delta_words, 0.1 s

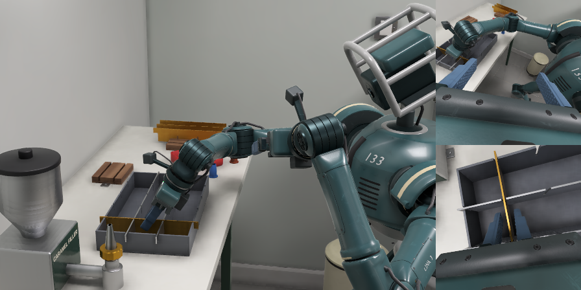R -161 669 1305, -55 83 6, 11 0 99, 22. L 136 419 1131, -16 45 88, 99 5 16, 110. Base. Camera 713, 0 34 94, 100 -1 0

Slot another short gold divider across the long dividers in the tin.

R up 6 tipaway 0 B500500500
